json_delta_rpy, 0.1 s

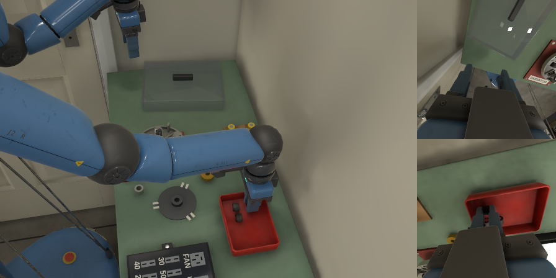R 597 -172 32, 0 0 -100, -14 -99 0, 14. L 431 330 162, 0 0 -100, 0 -100 0, 60. Base. Camera 295 -640 908, 24 60 -76, 94 -33 3

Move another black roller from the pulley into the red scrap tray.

{"right": {"grip": 0.31}}
